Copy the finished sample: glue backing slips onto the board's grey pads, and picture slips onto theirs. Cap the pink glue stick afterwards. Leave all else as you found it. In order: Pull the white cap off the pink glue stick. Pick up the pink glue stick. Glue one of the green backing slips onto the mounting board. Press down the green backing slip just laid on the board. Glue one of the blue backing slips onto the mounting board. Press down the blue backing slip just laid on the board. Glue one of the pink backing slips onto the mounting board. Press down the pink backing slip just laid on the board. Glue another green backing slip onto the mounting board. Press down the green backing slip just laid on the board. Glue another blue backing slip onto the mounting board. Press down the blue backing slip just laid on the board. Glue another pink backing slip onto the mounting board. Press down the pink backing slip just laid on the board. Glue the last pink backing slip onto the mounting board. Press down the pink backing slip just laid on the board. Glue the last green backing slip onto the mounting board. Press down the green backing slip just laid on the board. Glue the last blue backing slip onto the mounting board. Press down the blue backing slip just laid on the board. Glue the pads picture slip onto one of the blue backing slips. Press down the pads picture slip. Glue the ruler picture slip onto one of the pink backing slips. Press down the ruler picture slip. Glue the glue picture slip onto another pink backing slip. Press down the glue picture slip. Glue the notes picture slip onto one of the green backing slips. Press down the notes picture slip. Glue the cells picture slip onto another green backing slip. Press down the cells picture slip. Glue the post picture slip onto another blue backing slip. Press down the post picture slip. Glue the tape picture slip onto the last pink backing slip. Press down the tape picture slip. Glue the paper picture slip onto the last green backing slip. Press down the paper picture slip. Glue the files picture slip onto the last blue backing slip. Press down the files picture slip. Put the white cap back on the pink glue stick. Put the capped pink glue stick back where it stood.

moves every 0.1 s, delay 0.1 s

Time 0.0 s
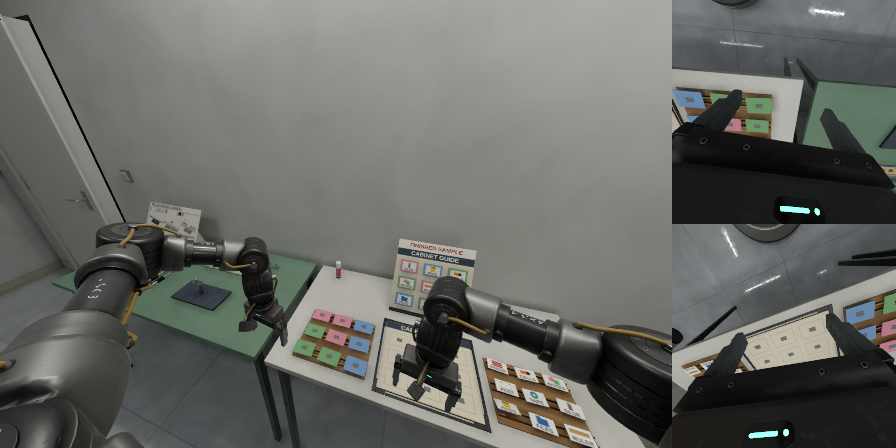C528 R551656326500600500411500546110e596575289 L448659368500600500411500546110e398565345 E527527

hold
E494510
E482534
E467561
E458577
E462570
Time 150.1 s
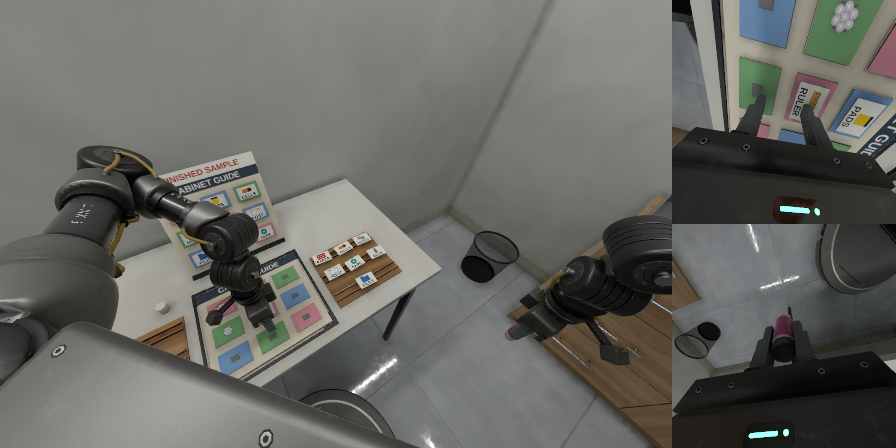C547 R604637293500600500412500452025e647541259 L455655308510599492449512585049e398563339 E516547

L538489526e539483517
L545496531501501501500e544487517
L548499535501502501500
L548500535502502502500
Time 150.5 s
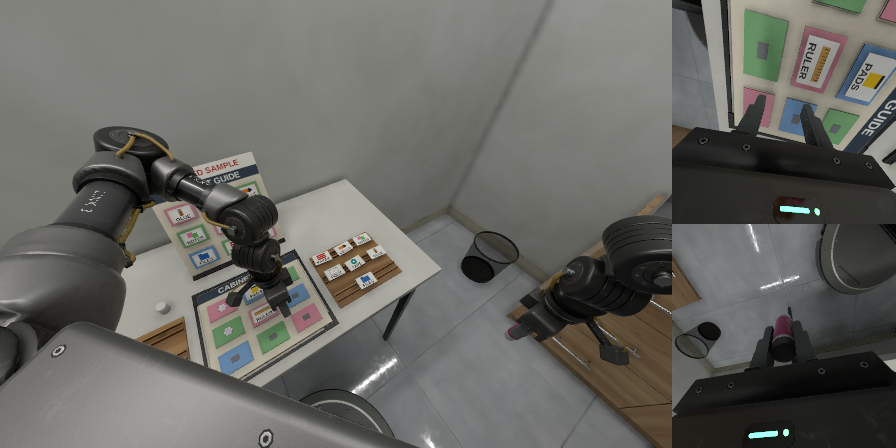C547 R604637293500600500412500452025e647542260 L467651316509599493450511586049e410557344 E516547

L548499535
L549500534502501501500
L549500535501501501500
L548501535502502502500
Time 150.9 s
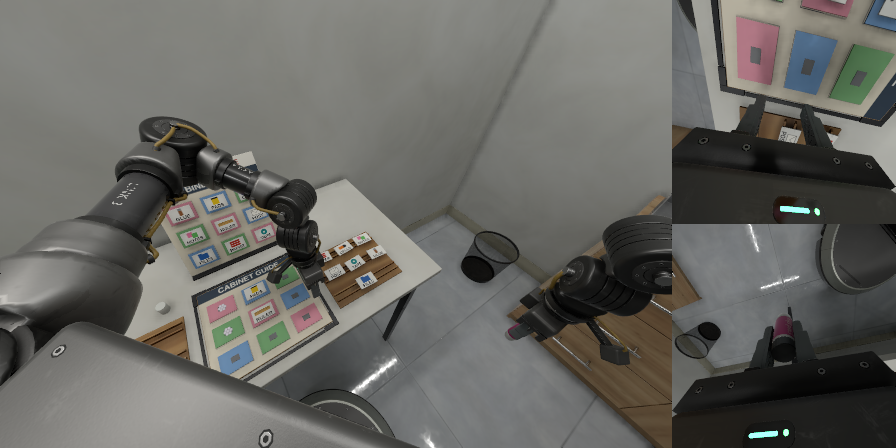C547 R604637293500600500412500452025e647541259 L485650329507600494451508587049e428556348 E516547

L548500535e551496502
L548500535502501502500
L549500535502501501500
L549500535502502501500
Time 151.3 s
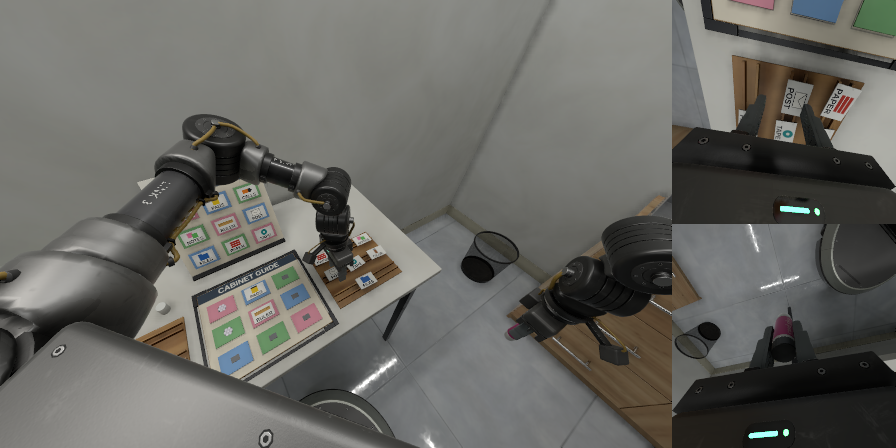C547 R604638293500600500412500452025e647542259 L504651342504600495453506588049e446555348 E516547

L549500535502502501500
L548500535502501502500
L546503533502501502500
L542505530
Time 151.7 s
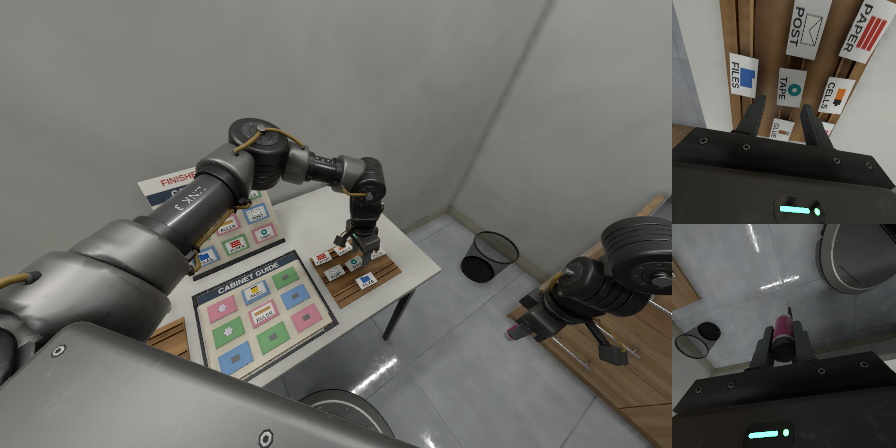C547 R604638293500600500412500452025e647542259 L522651355502600497455504589049e467556344 E516547

L529511521
L516515512
L505513505
L501507503
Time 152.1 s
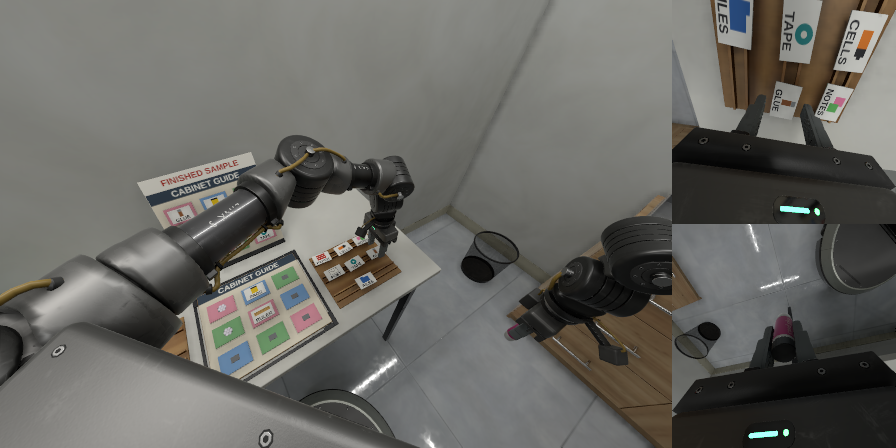C547 R604638293500600500412500452025e646542260 L534654363501600498455502589049e484561336 E516547

hold
hold
hold
hold
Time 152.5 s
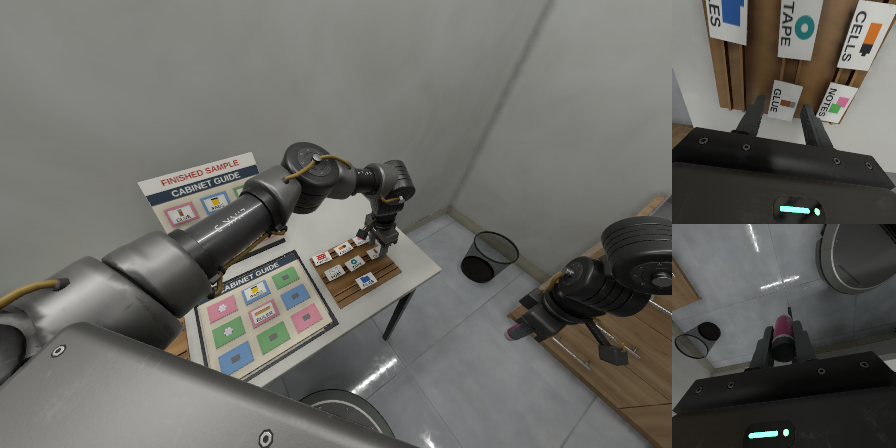C547 R604638293500600500412500452025e647542259 L535656364501600498455502589049e486562335 E516547

hold
L500504500501501501500
L500508499502501501500
L500508499
hold
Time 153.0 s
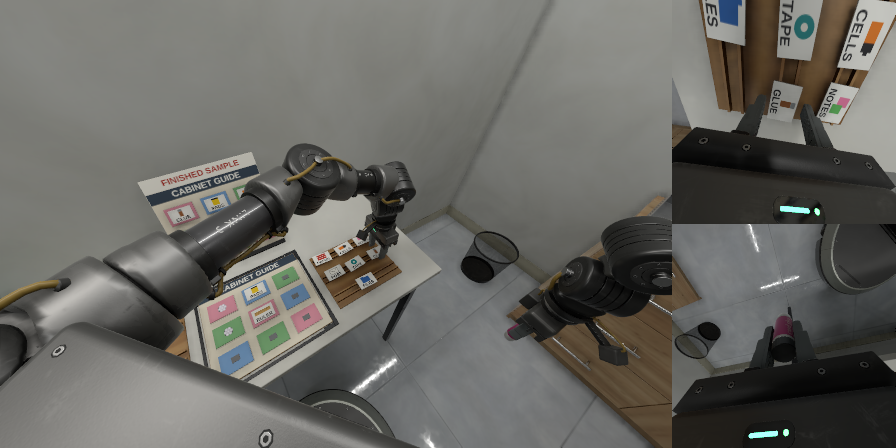C547 R604638293500600500412500452025e647542259 L535658364500600499456501590049e487563335 E516547

hold
hold
hold
L500500500501500500485
hold
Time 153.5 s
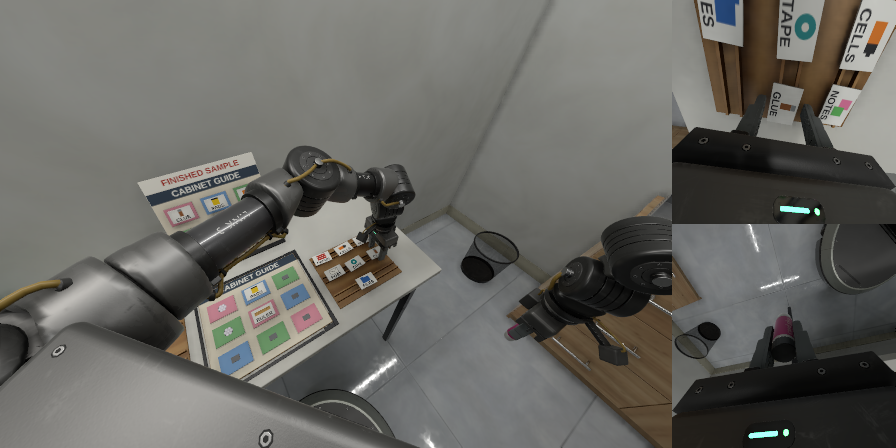C547 R604638293500600500412500452025e647542259 L535659364500600500456500590049e487564335 E516547

L500500500
L500499500
L499493499
L497483499500500500496e493484506
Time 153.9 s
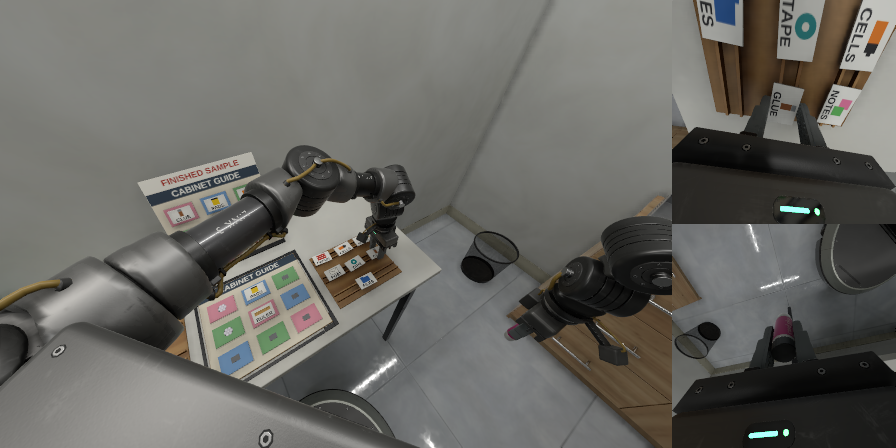C547 R604638293500600500412500452025e647542259 L535659364500600501456499590037e486564335 E516547

L488478495e480478513
L474482489e464479519
L459489483499499500500e448484522
L449495479
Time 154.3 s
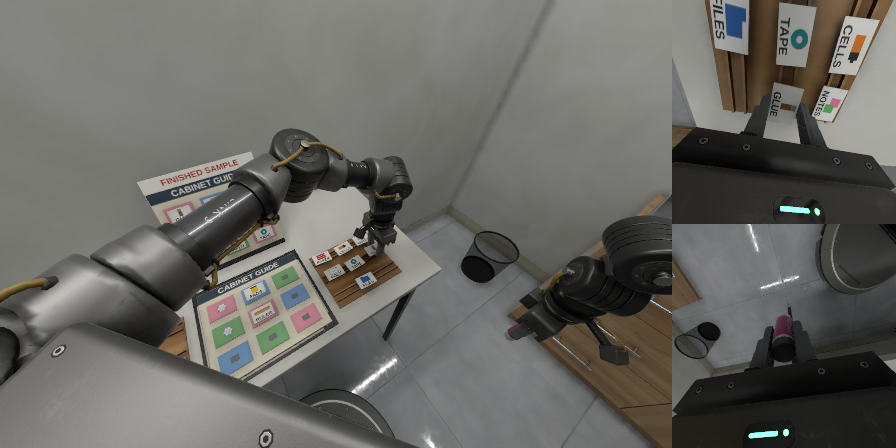C547 R604638293500600500412500452025e647542259 L530652362500600501456499590037e479557339 E516547

L444498477499499500500
L442499476499499500500
L443499476
L443500475499499500500
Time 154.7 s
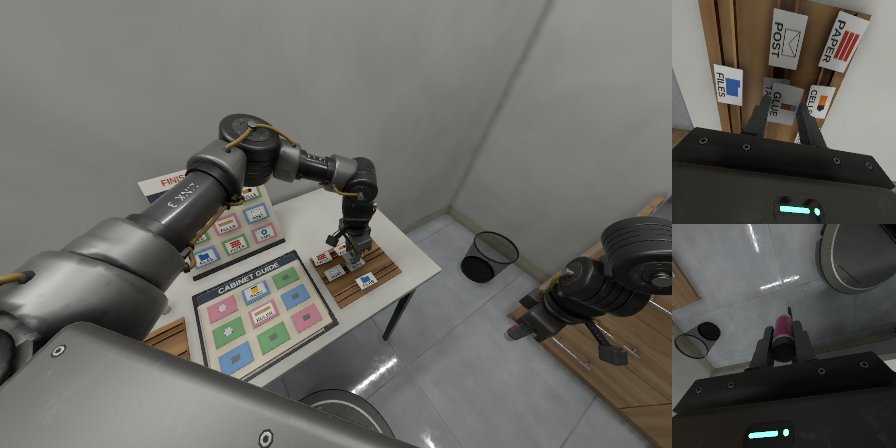C547 R604638293500600500412500452025e647542259 L511651354500600501455499589037e457554347 E516547

L443501476500499501500e447497504
L442501476500498501500e448496500
L442500476e449495497
L443500476499499500500
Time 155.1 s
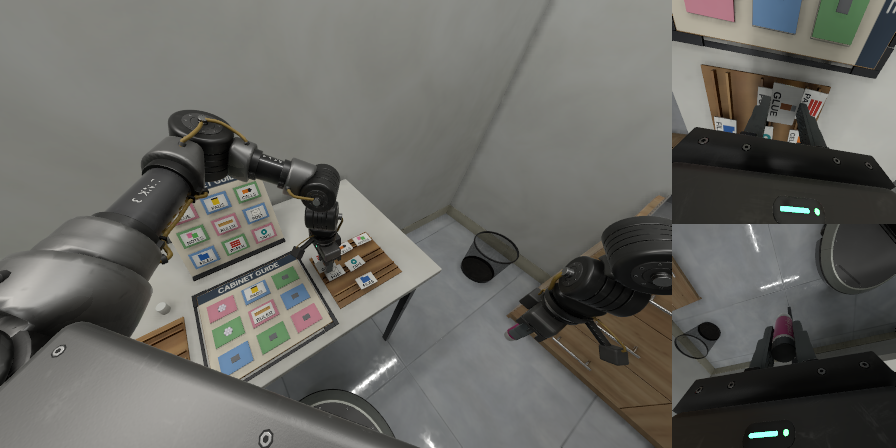C547 R604638293500600500412500452025e647542259 L489651346500600501453499588037e436553348 E516547

L443500476499499500500
L443501476
L443500476500499500500
L443500476500499500500
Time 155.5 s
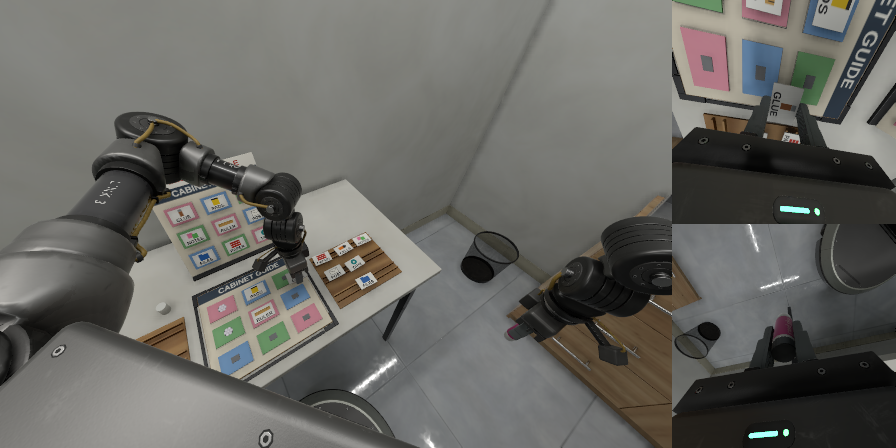C547 R604638293500600500412500452025e647542259 L468651337500600500452500588037e415553346 E516547

L443500476500498501500
L443500476e444500474
Re500499500 L443500476e443499467
L444500476500499500500e442501460
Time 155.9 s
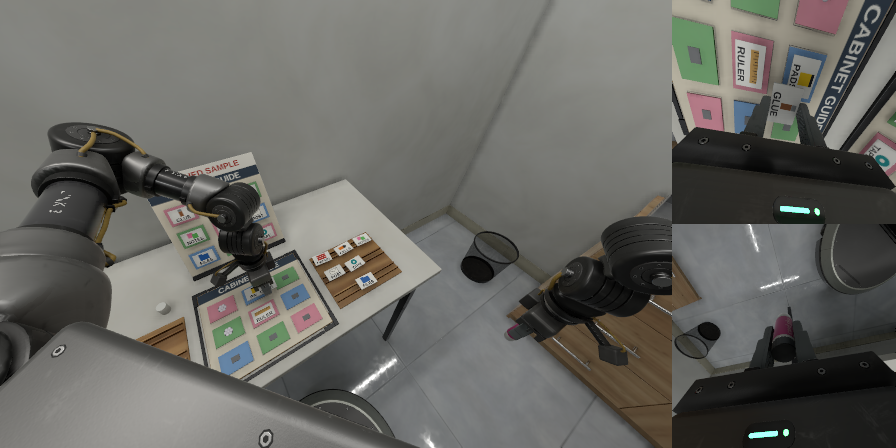C547 R604638293500600500412500452025e647542259 L447651328500600501450499587037e394554337 E516547

L445502477e441503456
L449504479500499500500
L459509483
L474516489
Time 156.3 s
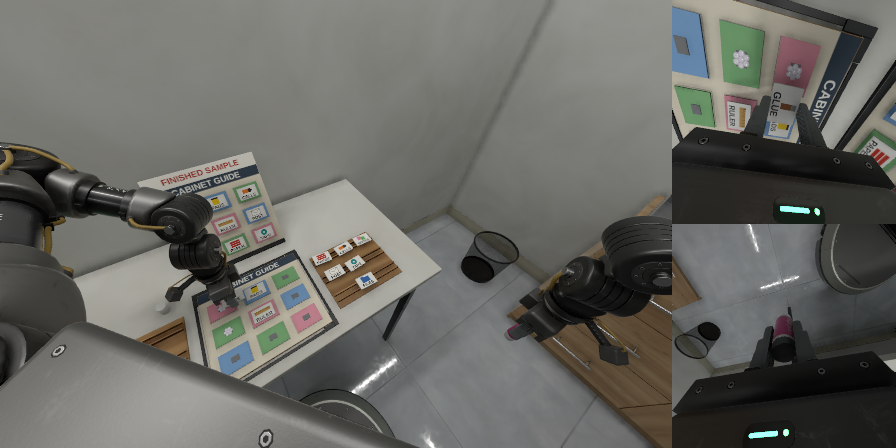C547 R604638293500600500412500452025e647542259 L426651320500600501449499586037e372555321 E516547

L488516495
L496510499
L500503501500499500500
hold
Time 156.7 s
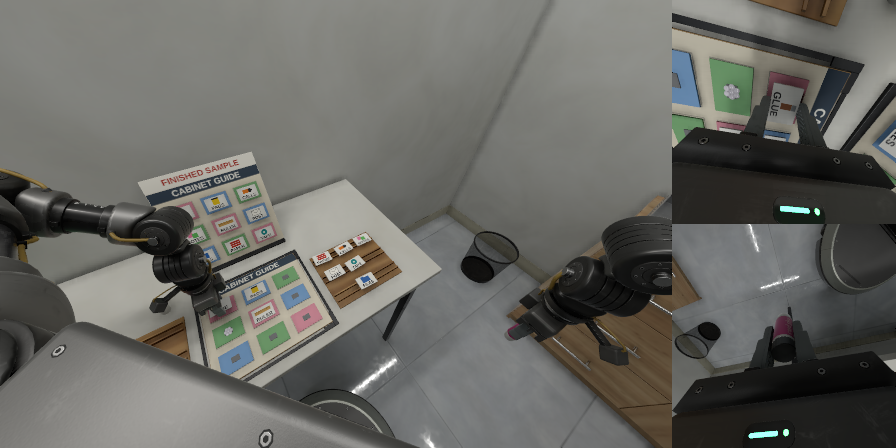C547 R604638293500600500412500452025e647542259 L419656317500600501449499586037e366558314 E516547

hold
hold
hold
hold
hold
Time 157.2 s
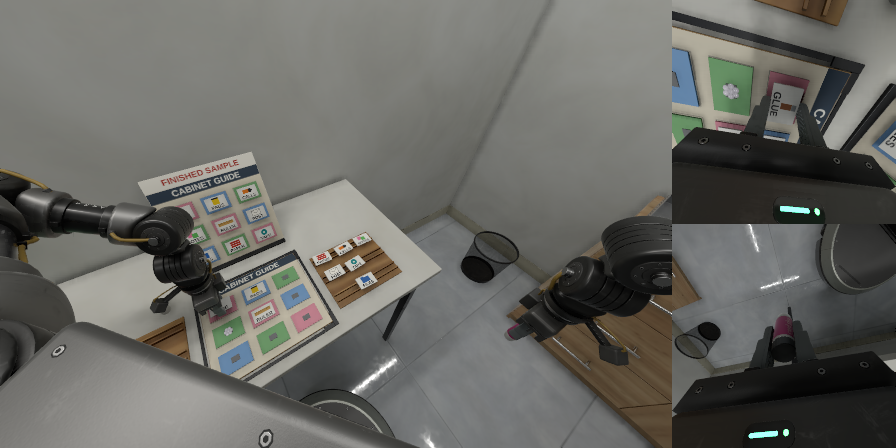C547 R604638293500600500412500452025e647542259 L419657317500600501448500586037e366558314 E516547

L500505500500501500500
L500510500
L500509500
L500504500500500500512
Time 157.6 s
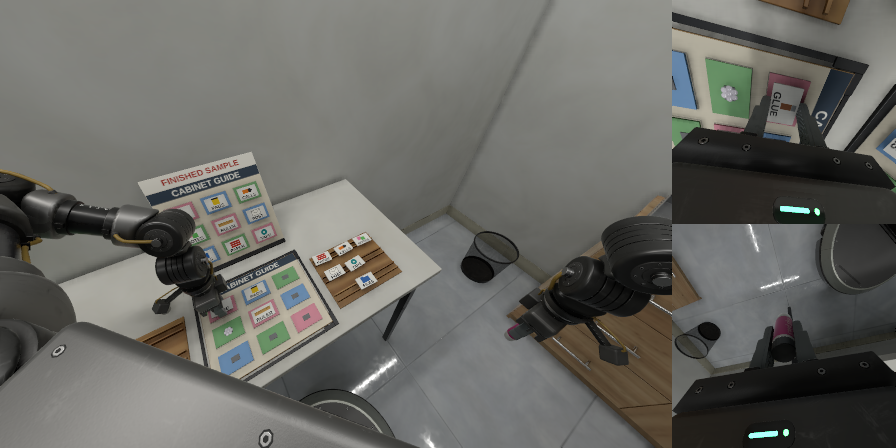C547 R604638293500600500412500452025e647542260 L419659317500600500449500586037e366559315 E516547

hold
hold
hold
L500499500
L502494499
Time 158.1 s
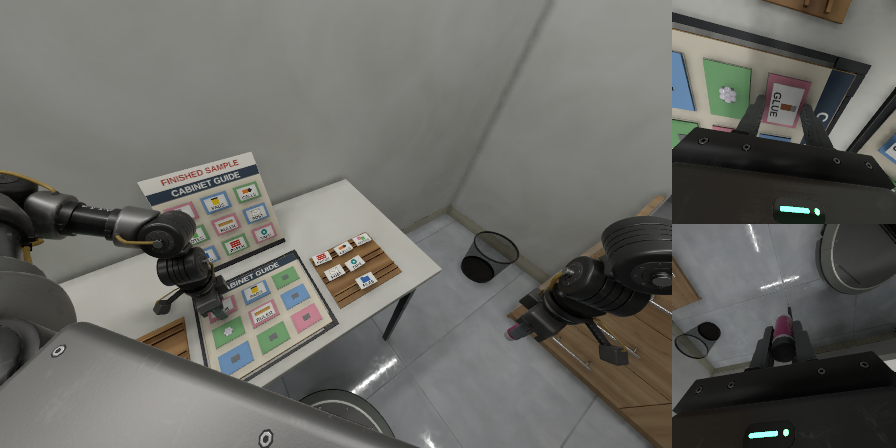C547 R604638293500600500412500452025e647542259 L419659317500600500449500586049e366559315 E516547

L504488496499500498500
L510488490496500494500
L514491484493500491500
L513498484493500492500
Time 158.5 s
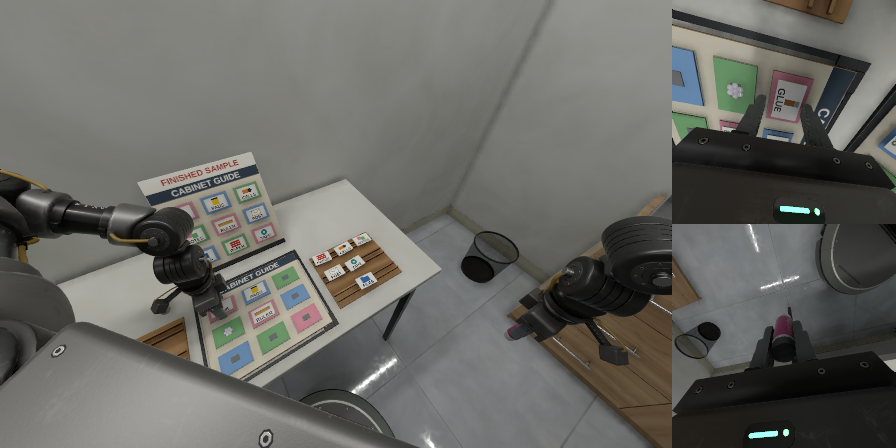C547 R604638293500600500412500452025e647542259 L421656315503600499449503586049e365558314 E516547

L508503490496499495500
L503509496
L501513499
L500510499
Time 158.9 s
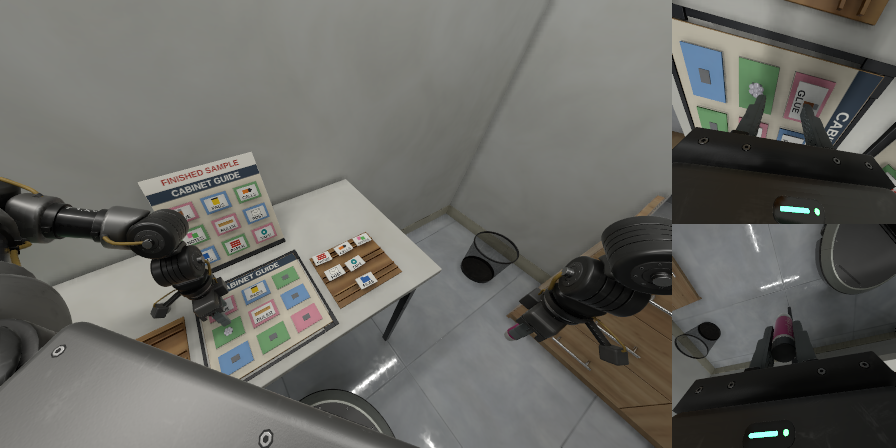C547 R604638293500600500412500452025e647542259 L424657311510599493449512585049e364559312 E516547

hold
hold
hold
L500495500
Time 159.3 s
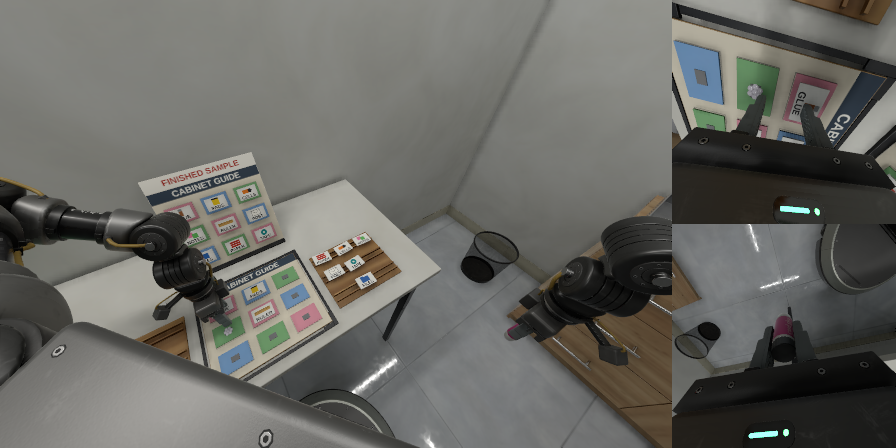C547 R604638293500600501412500452025e647542260 L424658312509599494449510585049e364560313 E516547

L503485502
L513479509
L524481516499501500500
L537489525
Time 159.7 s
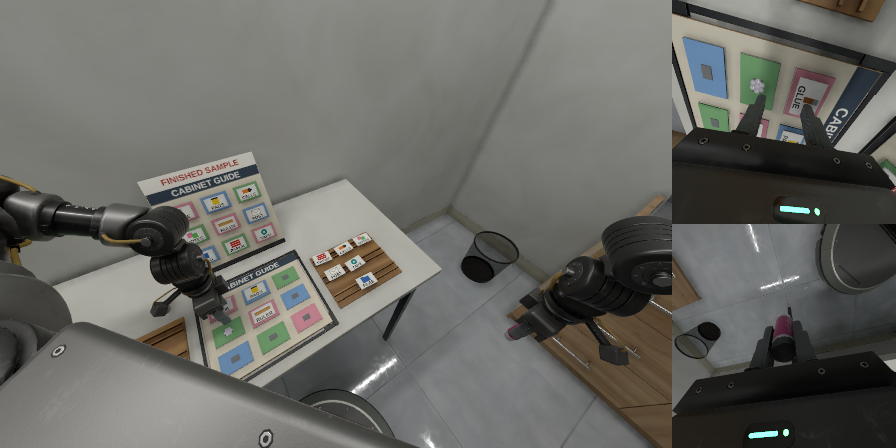C547 R604637293500600500412500452025e647542259 L426653312510599493449511585049e365558313 E516547

L545495531500501501500
L550499534501501501500
L550500534501501501500e555495542
L550500534501501501500e556494537
